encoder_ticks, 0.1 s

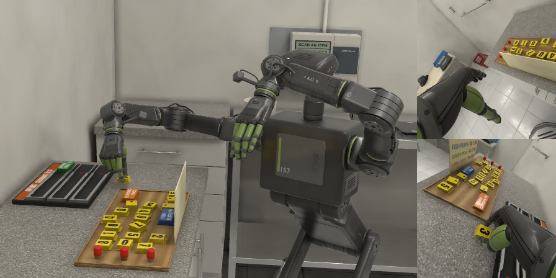R joints 104 98 -90 90 119 -80 -32, 357 -498 37, -11 19 -97, 87 49 0, 15, tips 15 27 124, 16 68 125, 7 45 62, -10 43 56, -22 42 51. L joints 128 16 -83 95 92 -97 79, 426 -9 238, 0 0 -100, -100 0 0, 96, tips 15 12 123, 21 -106 124, 4 -106 125, -13 -107 122, -28 -104 102. Torso joints 276. Base. Camera 1713 714 671, -81 -53 -27, -55 83 3
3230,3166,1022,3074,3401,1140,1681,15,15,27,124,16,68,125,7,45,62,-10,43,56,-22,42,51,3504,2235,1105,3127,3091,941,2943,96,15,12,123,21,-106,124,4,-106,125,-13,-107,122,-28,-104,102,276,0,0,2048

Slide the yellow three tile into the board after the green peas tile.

3222,3170,1013,3073,3403,1151,1668,0,16,42,120,18,53,121,7,44,63,-10,42,56,-21,42,51,3504,2235,1105,3127,3091,941,2943,96,15,12,123,21,-106,124,4,-106,125,-13,-107,122,-28,-104,102,276,0,0,2048
